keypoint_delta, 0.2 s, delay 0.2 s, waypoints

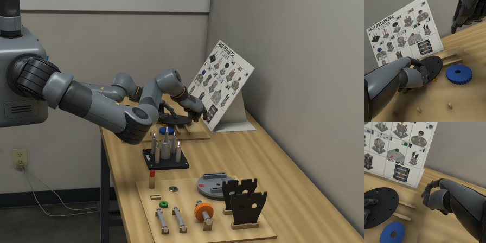R 77 780 1875, -10 94 33, 99 5 14, 0, tips 35 77 94, 30 110 120, 6 41 65, -13 38 59. L -34 849 1995, 30 94 -13, -85 21 -48, 0, tips 35 -77 94, 30 -111 120, 6 -40 65, -13 -37 59. Base. Camera 1723, 2 39 92, 100 -6 0

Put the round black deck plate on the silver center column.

R499501499501500501501499501t499501500i500500500m500500500r500500499 L510498480501499498501499498t500501500i500502501m500500500r500500501
